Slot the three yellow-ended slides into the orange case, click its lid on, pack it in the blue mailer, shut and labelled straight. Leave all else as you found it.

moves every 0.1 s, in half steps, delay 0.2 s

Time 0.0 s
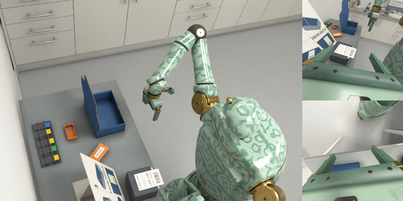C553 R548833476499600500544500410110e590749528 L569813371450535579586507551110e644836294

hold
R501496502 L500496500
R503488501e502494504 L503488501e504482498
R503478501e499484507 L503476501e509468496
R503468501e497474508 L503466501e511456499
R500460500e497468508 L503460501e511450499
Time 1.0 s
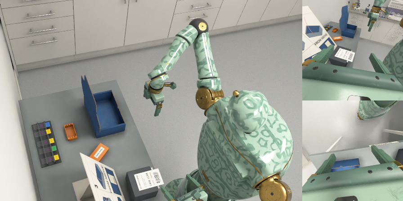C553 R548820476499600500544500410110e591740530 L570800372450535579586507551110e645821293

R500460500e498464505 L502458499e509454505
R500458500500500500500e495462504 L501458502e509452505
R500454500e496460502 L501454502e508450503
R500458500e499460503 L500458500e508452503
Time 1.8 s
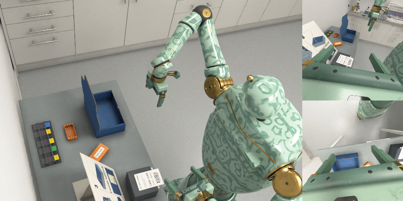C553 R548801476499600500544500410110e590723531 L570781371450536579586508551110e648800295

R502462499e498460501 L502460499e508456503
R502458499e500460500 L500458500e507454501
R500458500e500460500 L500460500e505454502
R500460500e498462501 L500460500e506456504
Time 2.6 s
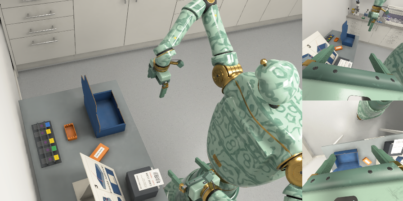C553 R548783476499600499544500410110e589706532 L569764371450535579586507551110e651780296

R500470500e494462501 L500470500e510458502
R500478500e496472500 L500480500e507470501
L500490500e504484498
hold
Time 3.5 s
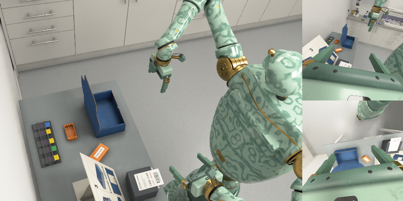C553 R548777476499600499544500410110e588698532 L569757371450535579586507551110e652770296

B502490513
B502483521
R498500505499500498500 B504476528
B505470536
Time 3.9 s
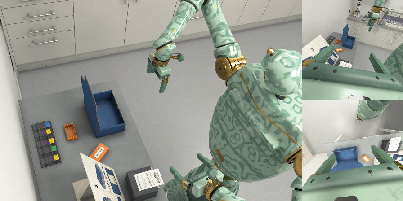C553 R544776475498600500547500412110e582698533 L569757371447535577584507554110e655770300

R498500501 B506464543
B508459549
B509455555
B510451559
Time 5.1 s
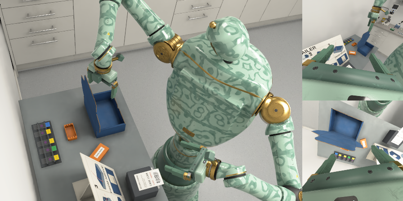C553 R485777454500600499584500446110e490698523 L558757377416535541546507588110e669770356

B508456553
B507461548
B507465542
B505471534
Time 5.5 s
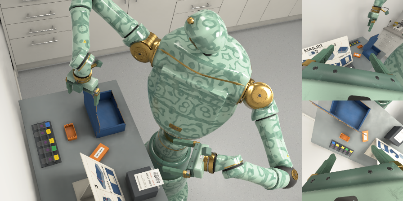C553 R470777441500600499592500461110e464698510 L555757377410535527531507595110e667770375

B504478527
B503485519
B501491511
hold
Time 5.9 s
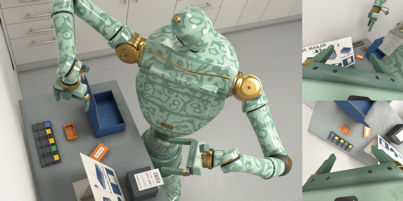C553 R463777434500600499595500469110e451698501 L553757376408535519523507597110e665770384

hold
hold
hold
hold
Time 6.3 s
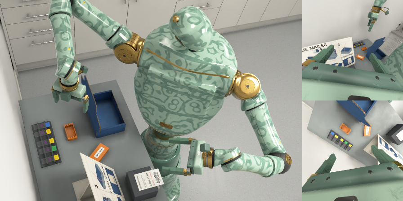C553 R463776433500600499595500470110e450698501 L553757376408535518522507597110e665770385

hold
hold
R505544508503520497500
R510588519507540492500
R510604523510546491500
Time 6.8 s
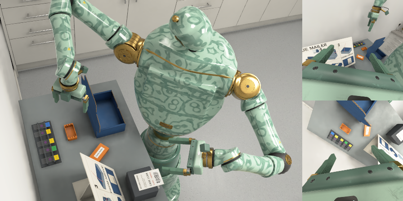C553 R463777433500600499595500468110e449699500 L553757376408535519522507597110e665770385

R507604522510546491500
R495598524509542488500
R483594528510538485500
R473594530513534483500
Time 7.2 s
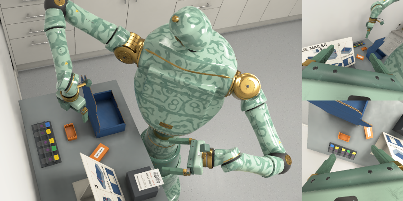C553 R464801438509599505578497438110e442712496 L553757376408535518522507597110e665770385

R471594530513532483500
R477592526515530484500
R484590524515528484500
R488592525517530483500e517670551
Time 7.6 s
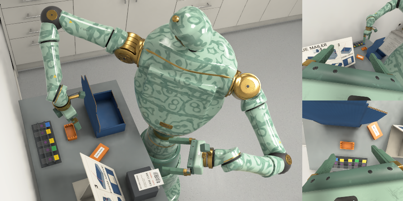C553 R458821444523597511559495419110e438730498 L553757376408535518522507597110e665770385

R491596524517532483500
R500584511511520487500
R501562503506508496500
R501532498
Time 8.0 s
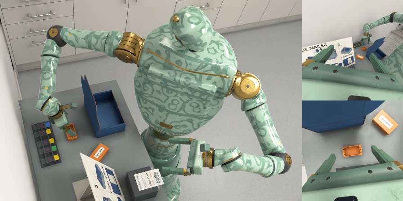C553 R456842450540590516539499408110e442761505 L553757377408535519522507597110e665770385

hold
hold
hold
hold
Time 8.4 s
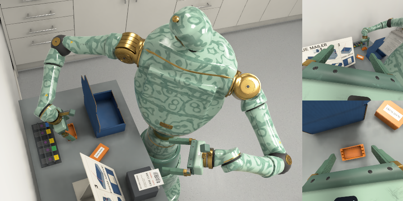C553 R456848449541590516537500407110e443765504 L553757376408535518522507597110e665770385

hold
hold
hold
R500500500
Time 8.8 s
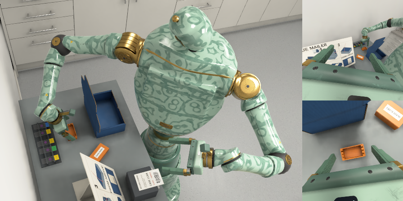C553 R456848449540590516537500407110e443765504 L553757376408535519522507597110e665770385

hold
R499514502501500498500
R500532506
R500540504
R499536502
R500522500
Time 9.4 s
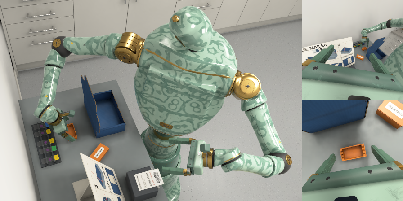C553 R456853450541590517537500407110e445769503 L553757376408535519522507597110e665770385

hold
hold
hold
hold
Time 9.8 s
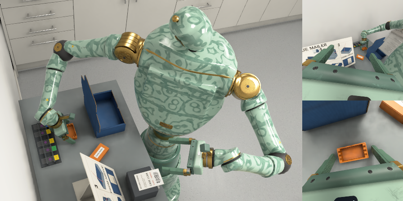C553 R456857450541590517537500407110e446771502 L553757376408535519522507597110e665770385

R500500500500500500460
R500500500500500500460
R500498500500500500460
R500498500500500500490
R500500500500500500490
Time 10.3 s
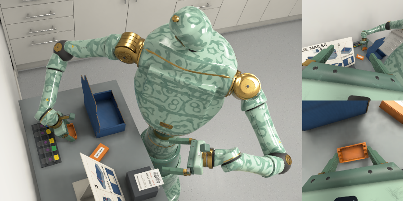C553 R456857450541590517537500407083e446771502 L553757376408535519522507597110e665770385

R502500501500500500490
hold
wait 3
R499472502
R497442503500502500500e485458516
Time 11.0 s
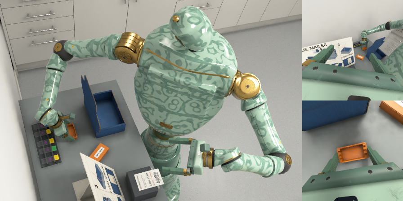C553 R456857450541590517537500407083e446771502 L553757376408535519522507597110e665770385

R491420512504516501500
R487412523510530502500e467376507
R490418522512530502500e462326464
R494432515510528502500e474320428
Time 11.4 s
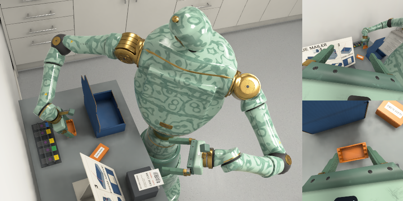C553 R454844452541590515530502404083e441754505 L553757376408535519522507597110e665770385

R489440513510530502500e496362445
R485444522507532503500e510406485
R476454545503540503500e519416512
R467468562500550506500e525424525
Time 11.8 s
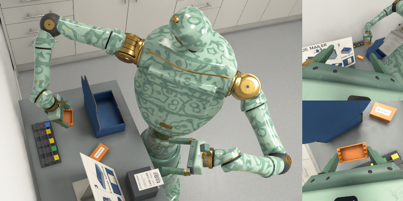C553 R452830455542590513508510401083e439723496 L553757376408535519522507597110e665770385

R461490573497552507500
R462512577493554508500
R470530572492552505500
R480550563492552503500
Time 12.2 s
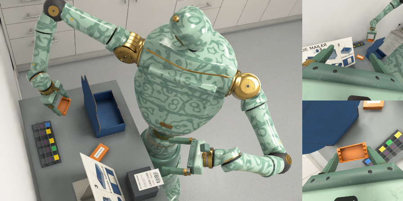C553 R445825468539592495471507405083e444712504 L553757376408535519522507597110e665770385

R493572551492552499500
R502588539493550497500
R504592529494542498500
R503584520496528500500
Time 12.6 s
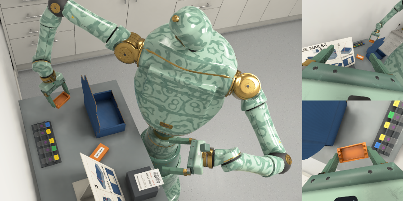C553 R441838481533591474436501423083e443723512 L553757376408535519522507597110e665770385

R502564511497514501500
R502540505
R502516501
hold
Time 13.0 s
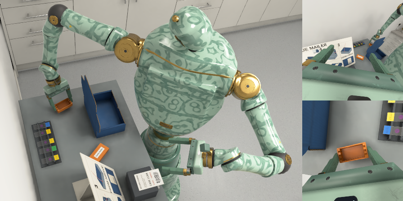C553 R441854484528590466424499435083e441735512 L553757376408535519522507597110e665770385

hold
hold
R500500500
R502504501
R502508501
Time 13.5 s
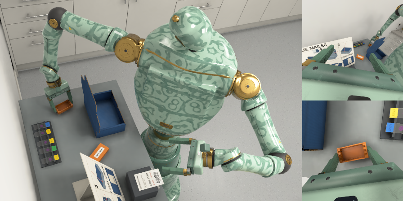C553 R442855484528590466424499435083e441736512 L553757376408535518522507597110e665770385

R500508500
R499508502
R501508503
R502508501501502498500
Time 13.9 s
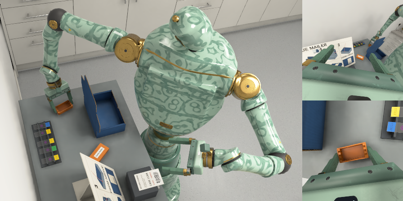C553 R442857484528590466424499435083e441737511 L553757376408535519522507597110e665770385

R500498500502500501500
hold
R500500500500500500500
hold
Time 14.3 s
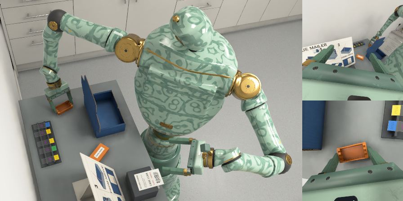C553 R442857484528590467424500435083e441737511 L553757376408535519522507597110e665770385

hold
hold
R500500500500500500520
hold
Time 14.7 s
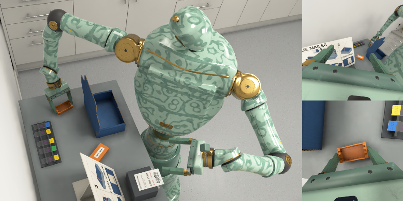C553 R442857485528590466424500436083e441737511 L553757376408535519522507597110e665770385

hold
hold
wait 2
R500470500500500500492
R499444497501504498500
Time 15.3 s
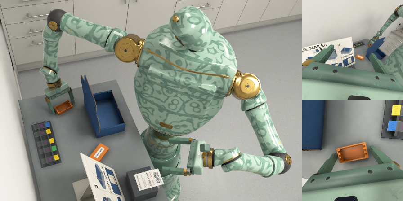C553 R442857484528590466424500436103e441737511 L553757376408535519522507597110e665770385

R488440491505518491500
R480448486508534484500
R473452481510544478500
R470456478511548476500
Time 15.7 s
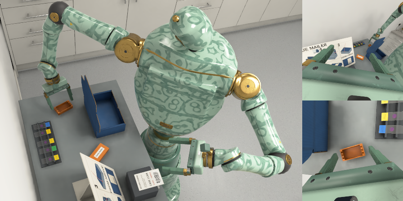C553 R439845483529589466416507447095e443728513 L553757376408535518522507597110e665770385

R474464477512550475500
R486474480512550475500
R493484484511548472500
R498492489509548471500
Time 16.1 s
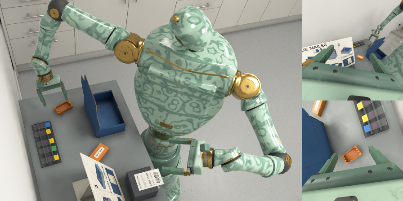C553 R434838478532587462405527482095e443723512 L553757376408535518522507597110e665770385

R501496492510548469500
R502496494509548471500
R502498494509548471500
R501496492509546471500
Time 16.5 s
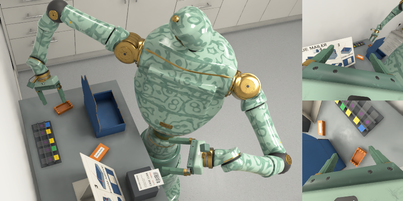C553 R434836476536582456414548519095e442725510 L553757376408535519522507597110e665770385

R501496492510546469500
R501496492510548469500
R501498492511548472500
R501498492511546472500
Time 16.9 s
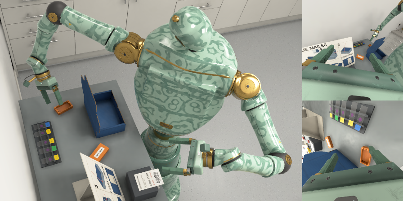C553 R434836474537577448440563550095e441727510 L553757376408535519522507597110e665770385

R503496493510546469500
R501496492510548469500
R501498492509548471500
R500498494509548471500
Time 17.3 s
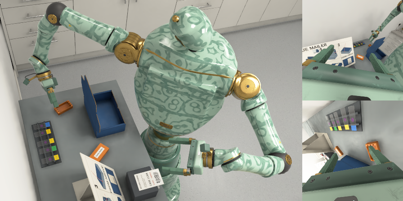C553 R435835472534573441477568570095e441727509 L553757376408535519522507597110e665770385

R500498494509546471500
R498498493511546472500
R497498492511548472500
R497498492510548469500
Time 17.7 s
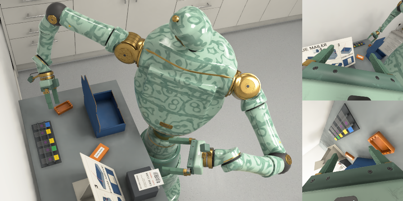C553 R434835471528571435519563576095e441727509 L553757376408535519522507597110e665770385

R498500495510548469500
R498500493509546471500
R498502489511546472500
R493508480515544472500
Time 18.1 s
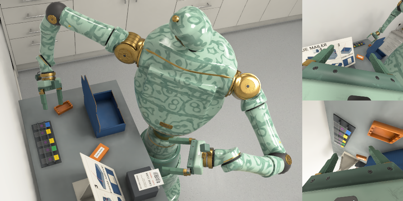C553 R434835469519570431558549566095e441726509 L553757376408535519522507597110e665770385

R479524455524538471500
R466540431531530469500
R463544430530524473500
R465538440528522478500
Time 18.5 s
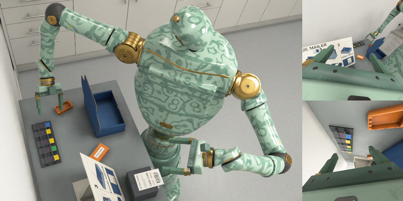C553 R430840460517577439583523551095e440729506 L553757377408535518522507597110e665770385

R470532445525522480500
R477534459518516486500
R485540477511510494500
R493528491
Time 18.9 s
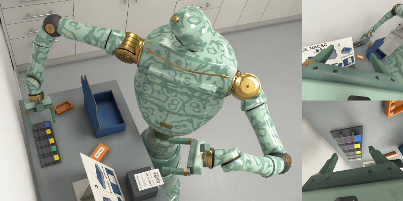C553 R423848448521584450591501541095e439741503 L553757376408535518522507597110e665770385

hold
R500500500
hold
hold
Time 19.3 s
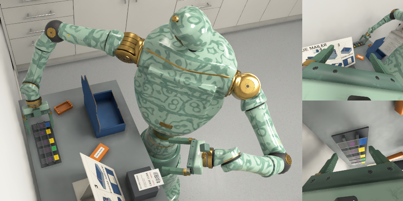C553 R422852447521585451592500539095e439746504 L553757376408535518522507597110e665770385

hold
hold
R503510499500500500492
R506520496
R503516497
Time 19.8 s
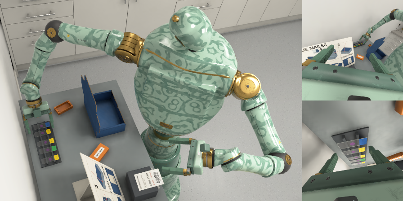C553 R422853447520585451592500539087e439747504 L553757376408535519522507597110e665770385

hold
hold
hold
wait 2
R500500500500498500484
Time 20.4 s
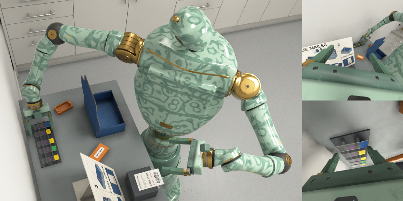C553 R423855446520585451592500539087e440750505 L553757376408535519522507597110e665770385

hold
hold
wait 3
R502470501
R507440503501504498500
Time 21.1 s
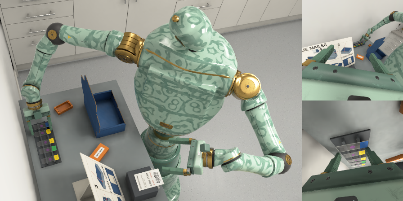C553 R423855446521585451592500540075e440750505 L553757376408535519522507597110e665770385

R531416508508520490500
R554402516515538482500
R565398525519548477500
R567398526519548477500
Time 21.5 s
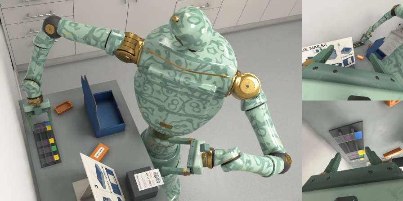C553 R427842448519586453595495529075e439726499 L553757376408535519522507597110e665770385

R570398525518548477500
R567402526518548477500
R555416534514548475500
R541432544510548474500
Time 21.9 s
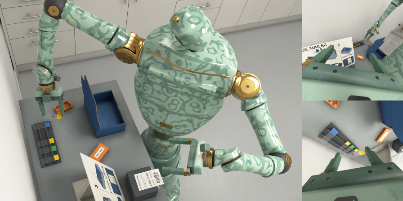C553 R441819453516589458597478491075e448699496 L553757376408535519522507597110e665770385

R516456560503548471500
R495478573495548468500
R484488582491548469500
R480492585491548469500
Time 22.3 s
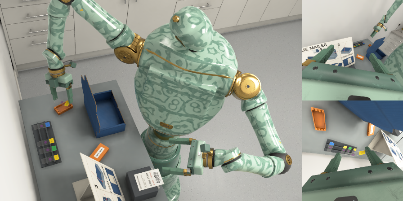C553 R448807465518588457581462456075e456689498 L553757376408535519522507597110e665770385

R480492585493548469500
R482494581493548469500
R484506564496546466500
R486522546501542464500
